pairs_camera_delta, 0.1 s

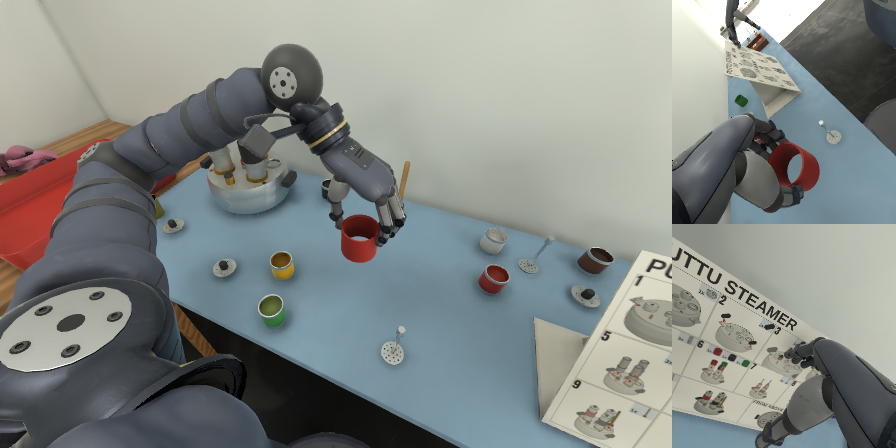R 558 197 221, 0 71 71, 57 -58 58, 96, tips 15 -12 123, 21 106 124, 4 106 125, -13 107 122, -28 104 102. L 37 8 421, 1 71 71, -90 -30 31, 52, tips 15 -14 125, 22 -81 126, 4 -80 125, -12 -74 122, -28 -77 109. Base. Head 35 45. Camera 534, 0 -71 -71

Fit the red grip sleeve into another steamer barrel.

R: position x=+0 y=+0 z=+0 rotation rx=+0.0 ry=+0.0 rz=+0.0 thumb thumb_x=+0 thumb_y=+0 thumb_z=+0 | L: position x=-37 y=-39 z=+16 rotation rx=+0.0 ry=-6.4 rz=-5.7 grip=-15 thumb thumb_x=+1 thumb_y=-17 thumb_z=-2 index index_x=-1 index_y=+11 index_z=-1 middle middle_x=+1 middle_y=+6 middle_z=-1 ring ring_x=+0 ring_y=+0 ring_z=+0 little little_x=+0 little_y=-1 little_z=+0 | base forward=+0 left=+0 turn_left=+0.0
